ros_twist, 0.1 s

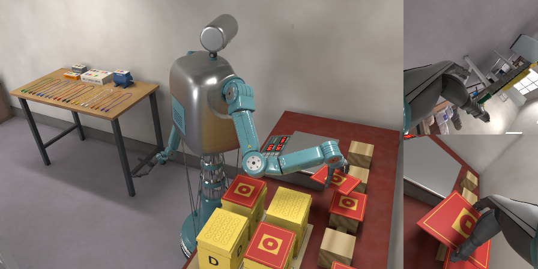R 318 -565 978, 1 -4 -100, 95 32 0, 96, tips 15 -20 119, 21 112 121, 4 112 123. L -379 236 739, -92 2 39, 39 1 92, 96, tips 15 12 123, 21 -106 124, 4 -106 125. Base. Camera -570 -1356 1933, 30 78 -54, 91 -40 -7

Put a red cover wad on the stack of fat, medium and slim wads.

right_twist: {linear: {x: -0.141, y: 0.047, z: 0.103}, angular: {x: -0.01, y: -0.02, z: -0.68}}
right_gripper: {position: 0.096}
right_thumb: {thumb_x: 0.000, thumb_y: 0.000, thumb_z: 0.000}
right_index: {index_x: 0.000, index_y: 0.000, index_z: 0.000}
right_middle: {middle_x: 0.000, middle_y: 0.000, middle_z: 0.000}
left_twist: {linear: {x: 0.000, y: 0.000, z: 0.000}, angular: {x: 0.00, y: 0.00, z: 0.00}}
left_gripper: {position: 0.096}
left_thumb: {thumb_x: 0.000, thumb_y: 0.000, thumb_z: 0.000}
left_index: {index_x: 0.000, index_y: 0.000, index_z: 0.000}
left_middle: {middle_x: 0.000, middle_y: 0.000, middle_z: 0.000}
cmd_vel: {linear: {x: 0.000, y: 0.000}, angular: {z: 0.00}}
